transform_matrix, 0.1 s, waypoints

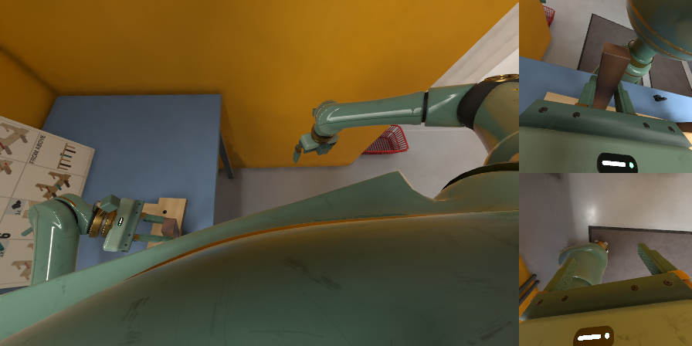R 377 -289 -7, -2 1 -100, 1 -100 -1, 110. L 231 197 110, -32 -77 -54, -94 31 12, 31. Base. Camera 111 4 628, 37 -13 -92, -30 -95 2
right matrix: 1.000 0.010 -0.015 0.377 0.010 -1.000 0.006 -0.289 -0.015 -0.007 -1.000 -0.007; gripper: 0.110
left matrix: -0.075 -0.943 -0.324 0.231 -0.553 0.310 -0.774 0.197 0.830 0.121 -0.544 0.110; gripper: 0.031
base: 0.000 0.000 0.000

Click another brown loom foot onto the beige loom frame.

right matrix: 1.000 0.008 -0.018 0.377 0.008 -1.000 0.002 -0.289 -0.018 -0.002 -1.000 -0.008
left matrix: -0.086 -0.941 -0.328 0.231 -0.479 0.327 -0.815 0.202 0.874 0.087 -0.478 0.110; gripper: 0.021
